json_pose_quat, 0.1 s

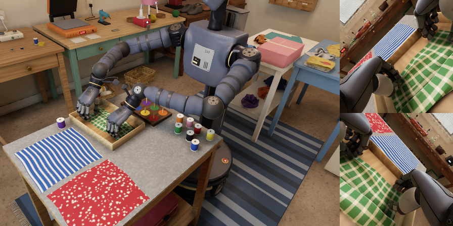R 664 -206 807, 6 2 -100, 94 33 6, 33, tips 15 22 125, 21 70 126, 4 70 125, -13 71 122, -27 73 109. L 645 -44 798, 10 -1 -100, -99 14 -10, 0, tips 16 -42 121, 21 -56 124, 4 -56 124, -13 -55 122, -28 -57 110. Base. Camera 1101 669 1525, -61 -53 -59, -69 72 7
{"right": {"position": [0.664, -0.206, 0.807], "rotation": [0.019, 0.579, 0.815, 0.025], "gripper": 0.033, "thumb": [0.015, 0.022, 0.125], "index": [0.021, 0.070, 0.126], "middle": [0.004, 0.070, 0.125], "ring": [-0.013, 0.071, 0.122], "little": [-0.027, 0.073, 0.109]}, "left": {"position": [0.645, -0.044, 0.798], "rotation": [0.032, -0.656, 0.753, -0.038], "gripper": 0.000, "thumb": [0.016, -0.042, 0.121], "index": [0.021, -0.056, 0.124], "middle": [0.004, -0.056, 0.124], "ring": [-0.013, -0.055, 0.122], "little": [-0.028, -0.057, 0.110]}, "base": [0.000, 0.000, 0.000]}

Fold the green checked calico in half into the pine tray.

{"right": {"position": [0.663, -0.206, 0.808], "rotation": [0.017, 0.579, 0.815, 0.023], "gripper": 0.037, "thumb": [0.015, 0.020, 0.125], "index": [0.021, 0.073, 0.126], "middle": [0.004, 0.072, 0.125], "ring": [-0.013, 0.073, 0.122], "little": [-0.027, 0.075, 0.109]}, "left": {"position": [0.644, -0.044, 0.797], "rotation": [0.042, -0.656, 0.752, -0.048], "thumb": [0.017, -0.056, 0.116], "index": [0.020, -0.047, 0.121], "middle": [0.004, -0.053, 0.123], "ring": [-0.013, -0.053, 0.122], "little": [-0.028, -0.056, 0.110]}}
